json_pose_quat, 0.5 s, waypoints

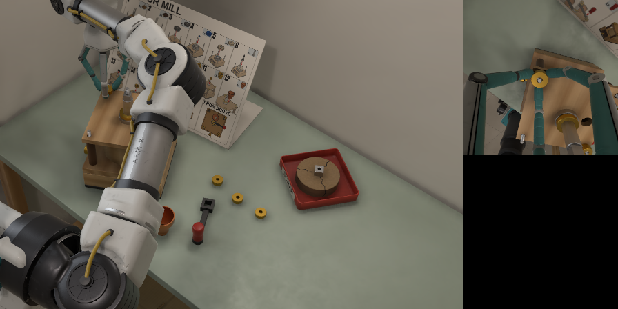R 602 214 180, 0 0 -100, 11 -99 0, 23, tips 0 -20 199, 16 7 199, -17 5 198. Camera -316 -581 1272, 61 29 -74, 50 -86 7
{"arm": {"position": [0.602, 0.214, 0.180], "rotation": [0.000, 0.998, 0.056, 0.000], "gripper": 0.023, "thumb": [0.000, -0.020, 0.199], "index": [0.016, 0.007, 0.199], "middle": [-0.017, 0.005, 0.198]}}

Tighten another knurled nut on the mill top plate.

{"arm": {"position": [0.602, 0.213, 0.180], "rotation": [0.000, 0.891, 0.453, 0.000], "gripper": 0.027, "thumb": [0.000, -0.022, 0.199], "index": [0.016, 0.008, 0.199], "middle": [-0.019, 0.005, 0.198]}}
